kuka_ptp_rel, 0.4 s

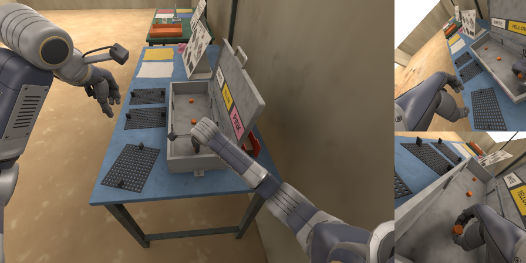R joints 16 43 -54 80 10 -78 43, 591 -75 36, 0 0 -100, 100 -5 0, 18, tips 15 28 124, 24 61 125, 6 62 125, -10 43 56, -22 42 51. L joints 30 81 -44 96 50 -111 40, 532 166 323, 0 0 -100, -100 0 0, 40, tips 15 -19 125, 24 -74 126, 6 -74 125, -10 -40 66, -21 -39 60. Torso joints 553. Base. Head -8 45. Camera 115 -11 616, 70 -10 -71, -14 -99 0

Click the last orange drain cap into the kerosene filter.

R: PTP_REL {A1 0.01, A2 -0.58, A3 -0.15, A4 -0.49, A5 -0.44, A6 0.86, A7 0.07}
R: GRIP(3.4)
L: GRIP(40.2)
